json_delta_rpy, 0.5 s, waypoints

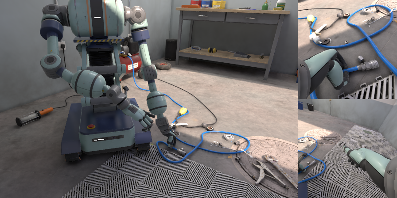R 472 155 317, -21 23 -95, 72 70 1, 0, tips 65 95 80, 23 80 105, 5 84 111, -13 78 106. L 285 412 3, 42 0 -91, 67 -68 31, 0, tips 13 -38 106, 18 -56 109, 6 -46 62, -10 -43 55. Camera 1337 -37 844, -89 23 -39, 24 97 3

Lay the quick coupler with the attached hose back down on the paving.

{"right": {"thumb": {"thumb_x": -0.9, "thumb_y": 0.9, "thumb_z": 0.3}, "index": {"index_x": 0.0, "index_y": 0.1, "index_z": 0.0}, "middle": {"middle_x": 0.0, "middle_y": 0.2, "middle_z": 0.0}, "ring": {"ring_x": -0.3, "ring_y": -0.4, "ring_z": 0.5}}, "left": {"position": {"x": 2.6, "y": -1.0, "z": 0.6}, "thumb": {"thumb_x": 0.0, "thumb_y": 1.0, "thumb_z": 0.0}, "index": {"index_x": 0.1, "index_y": -0.9, "index_z": 0.1}, "middle": {"middle_x": 0.0, "middle_y": 0.0, "middle_z": -0.1}, "ring": {"ring_x": 0.0, "ring_y": 0.0, "ring_z": -0.1}}}
